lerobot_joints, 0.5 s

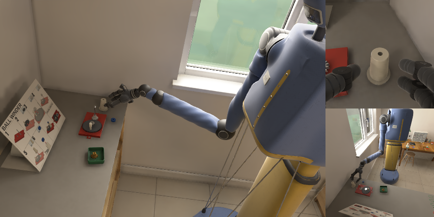R joints 6 0 23 98 -4 -48 89, 841 -517 78, 78 -25 -58, -31 -95 0, 59, tips 0 -42 177, 15 39 178, -15 40 178. Torso joints 885. Base. Camera 724 1002 1237, -11 -78 -61, -99 3 14
{"j1.pos": 5.7, "j2.pos": 0.0, "j3.pos": 23.3, "j4.pos": 97.7, "j5.pos": -4.4, "j6.pos": -48.1, "j7.pos": 88.6, "grip.pos": 38, "thumb_x.pos": 0.0, "thumb_y.pos": -41.5, "thumb_z.pos": 176.9, "index_x.pos": 15.2, "index_y.pos": 39.3, "index_z.pos": 178.4, "middle_x.pos": -15.2, "middle_y.pos": 39.8, "middle_z.pos": 178.3, "t1.pos": 884.8, "forward.pos": 0.0, "left.pos": 0.0, "turn_left.pos": 0.0}

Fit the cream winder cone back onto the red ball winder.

{"j1.pos": 8.1, "j2.pos": 0.9, "j3.pos": 23.0, "j4.pos": 92.4, "j5.pos": -3.4, "j6.pos": -45.3, "j7.pos": 87.7, "grip.pos": 39, "thumb_x.pos": 0.0, "thumb_y.pos": -41.6, "thumb_z.pos": 176.9, "index_x.pos": 15.2, "index_y.pos": 39.6, "index_z.pos": 178.4, "middle_x.pos": -15.2, "middle_y.pos": 39.9, "middle_z.pos": 177.6, "t1.pos": 884.8, "forward.pos": 0.0, "left.pos": 0.1, "turn_left.pos": 0.0}
